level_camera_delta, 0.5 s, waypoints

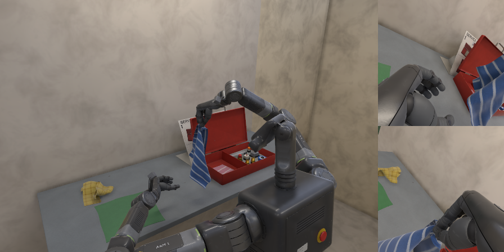R 53 394 1119, -19 98 11, -82 -22 52, 0, tips 9 40 124, 18 43 123, 4 53 128, -13 47 122, -28 49 109. L -76 632 998, 80 27 54, 56 0 -83, 44, tips 15 -17 124, 21 -77 125, 4 -77 125, -13 -77 121, -28 -79 109. Base. Camera 782, 0 34 94, 100 1 0

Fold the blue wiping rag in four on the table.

R500500500t508522491i501493497m501489495r500500500l500500500 L500499500500500500501t500500500i500500500m500499499r500500500l500500500 B500500500
